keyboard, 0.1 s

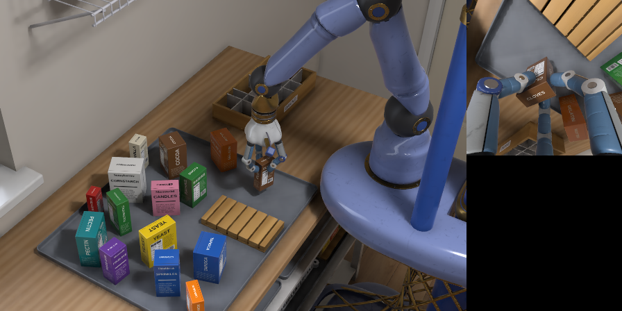R 86 1158 1325, 0 100 -1, -93 0 37, 25, tips 0 -22 146, 15 9 145, -18 11 146. Base. Camera 1273, 1 65 76, 100 -1 0

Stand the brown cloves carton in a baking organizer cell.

> a2 r4 w14 e2 x15
